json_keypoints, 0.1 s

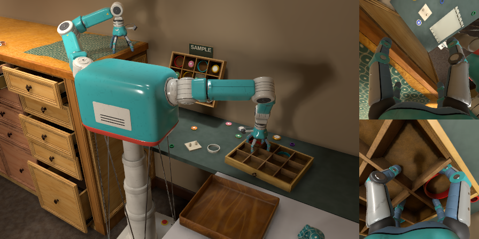R 354 -541 30, -1 1 -100, 97 -25 -1, 94, tips 0 -54 123, 54 0 123, 0 54 123, -54 0 123. L 386 289 461, 0 0 -100, 0 -100 0, 126, tips 0 73 123, 73 0 123, 0 -73 123, -73 0 123. Base. Camera -1083 -797 1021, 78 38 -50, 43 -90 -2
{"right": {"points": [355.5, -542.1, 149.8, 299.1, -526.7, 30.4, 409.9, -555.5, 29.2], "thumb": [0.0, -53.8, 123.0], "index": [53.9, 0.0, 123.1], "middle": [0.0, 54.1, 123.2], "ring": [-53.8, 0.0, 123.1]}, "left": {"points": [385.9, 289.3, 581.1, 385.8, 216.1, 461.1, 385.6, 362.2, 461.0], "thumb": [0.0, 72.7, 123.1], "index": [72.8, 0.0, 123.1], "middle": [0.0, -72.8, 123.1], "ring": [-72.8, 0.0, 123.1]}, "base": [0.0, 0.0, 0.000]}

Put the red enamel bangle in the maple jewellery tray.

{"right": {"points": [355.5, -541.4, 147.8, 306.5, -527.8, 28.3, 402.8, -552.8, 27.4], "thumb": [0.0, -54.0, 122.8], "index": [49.2, 0.0, 123.3], "middle": [0.0, 48.9, 123.6], "ring": [-53.8, 0.0, 122.8]}, "left": {"points": [385.7, 289.3, 581.0, 385.7, 216.1, 461.1, 385.6, 362.2, 461.0]}}
